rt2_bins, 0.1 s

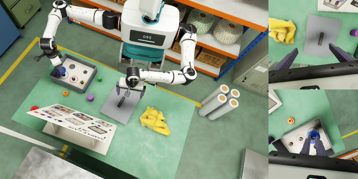R 320 -524 102, 0 0 -100, -76 -65 0, 19. L 439 -45 146, 0 0 -100, 0 -100 0, 128. Base. Camera 876 -39 1171, -42 1 -91, -14 99 8

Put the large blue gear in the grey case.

0 128 128 124 128 128 128 255 128 128 128 128 128 128 0 128 128 128
